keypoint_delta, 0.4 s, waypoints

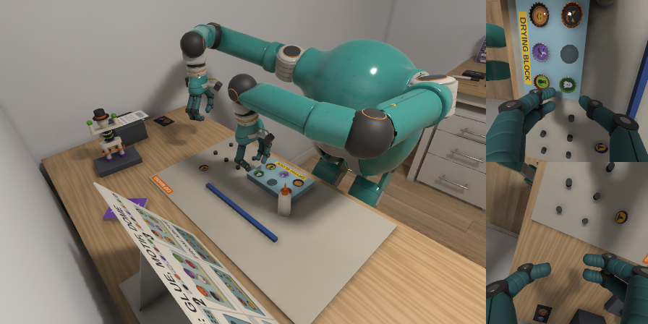R -157 439 876, 0 100 0, -39 0 -92, 42, tips 0 -30 129, 12 29 130, -12 29 130. L 8 492 670, 9 99 9, -75 13 -65, 34, tips 0 27 146, 12 -25 147, -12 -25 146. Base. Camera 557, -3 59 81, 100 5 0

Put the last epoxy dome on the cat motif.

R500500500501501504498501496t500500500i500500500m500499500 L395518474484496484478508478t500500500i500500500m500500500 B500500500
